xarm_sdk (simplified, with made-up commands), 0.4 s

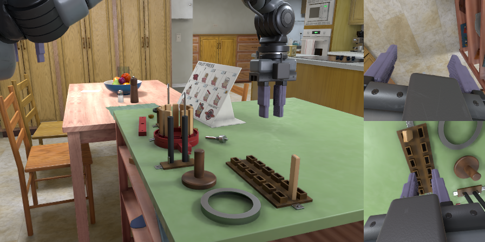R 138 -759 202, -8 -3 -100, -45 89 1, 27. L 387 63 298, 0 0 -100, 0 -100 0, 94. Base. Camera -613 -698 380, 94 19 -27, 20 -98 0
right.set_servo_cartesian([137.8, -759.2, 201.8, 179.3, -5.1, -153.5])
right.set_gripper_position(247)
left.set_servo_cartesian([386.7, 62.6, 297.7, 179.9, 0.0, 0.0])
left.set_gripper_position(850)
base.move(0.0, 0.0, 0.0)

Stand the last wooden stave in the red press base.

right.set_servo_cartesian([92.2, -812.6, 155.3, 179.7, -6.6, -162.0])
left.set_servo_cartesian([386.8, 62.5, 298.0, 180.0, 0.0, 0.0])
base.move(0.1, 0.1, 0.0)
